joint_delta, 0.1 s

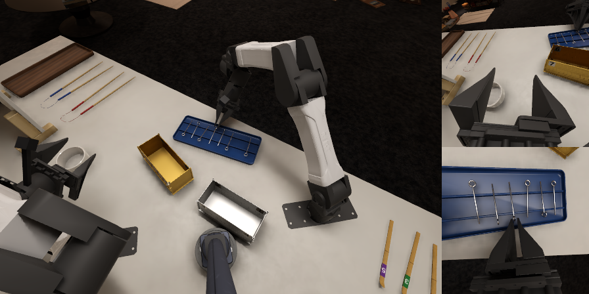R joints 20 48 70 70 58 38, 396 -59 826, -29 46 -84, 41 85 33, 9. L joints -60 -44 156 52 26 83, 264 312 950, 84 -34 -43, -51 -78 -37, 75. Camera -75 -1 1394, 55 -8 -83, -15 -99 0

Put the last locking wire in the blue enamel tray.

R500497504495500489501
